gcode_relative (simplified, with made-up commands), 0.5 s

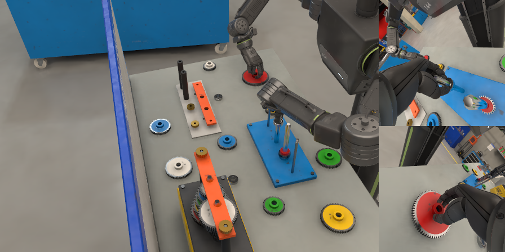R 286 -292 24, 0 1 -100, -34 94 1, 24, tips 13 21 105, 21 59 106, 6 57 106, -8 34 56, -18 33 51. L 340 89 129, 1 2 -100, 50 86 2, 13, tips 12 -26 104, 20 -52 104, 4 -50 103, -8 -33 51, -18 -34 46. Base. Camera 756 980 1047, -10 -71 -70, -97 21 -8

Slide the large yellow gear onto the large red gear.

T1 G91 G1 X-0.2 Y0.0 Z0.4 A0.0 B0.0 C0.0 S5.3
T1 M100 (thumb) 3.2 26.4 -13.1
T1 M100 (index) -2.5 -12.0 -5.4
T1 M100 (middle) -1.2 -10.0 -6.7
T1 M100 (ring) 0.1 0.6 -3.3
T1 M100 (little) 0.6 0.0 -2.7
T2 G91 G1 X-21.8 Y40.6 Z52.9 A0.0 B-0.1 C3.7 S42.4
T2 M100 (thumb) -0.2 13.4 1.1
T2 M100 (index) 0.0 -14.7 1.2
T2 M100 (middle) 0.9 -14.5 2.1
T2 M100 (ring) 0.0 0.0 1.9
T2 M100 (little) 0.8 1.0 3.2
